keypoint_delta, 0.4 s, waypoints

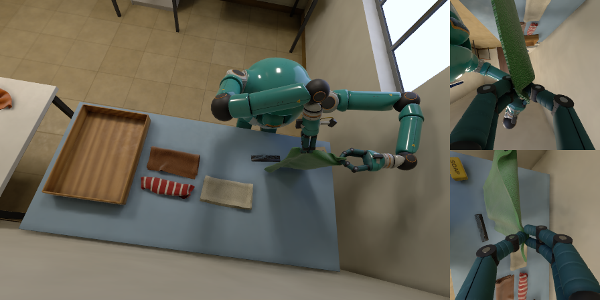R 373 686 298, 20 88 -43, -10 -41 -90, 0, tips 0 -6 143, 12 6 145, -12 6 145. L 555 740 276, -98 20 5, -8 -14 -99, 0, tips 0 6 143, 12 -7 145, -12 -7 145. Base. Camera 1117, 9 92 38, 99 -10 0

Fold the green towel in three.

R493556428499500498499500498t500512494i500490496m500491496 L492555434500500484497500484t500485492i500512494m500513494 B500500500
